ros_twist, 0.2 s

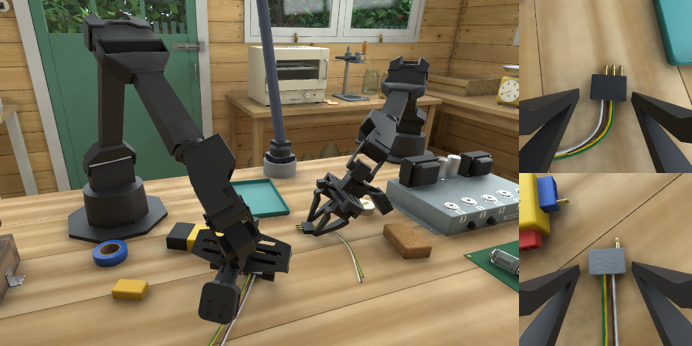R 383 -293 812, -36 36 -86, 70 71 0, 53. L 311 -99 812, -20 -50 -85, -92 40 -2, 53. Camera 807 -508 1203, -81 44 -39, 47 88 1

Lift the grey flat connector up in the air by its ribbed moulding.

right_twist: {linear: {x: 0.000, y: 0.000, z: 0.000}, angular: {x: 0.01, y: 0.01, z: -0.03}}
right_gripper: {position: 0.037}
left_twist: {linear: {x: -0.004, y: -0.005, z: 0.000}, angular: {x: 0.00, y: -0.01, z: 0.00}}
left_gripper: {position: 0.041}
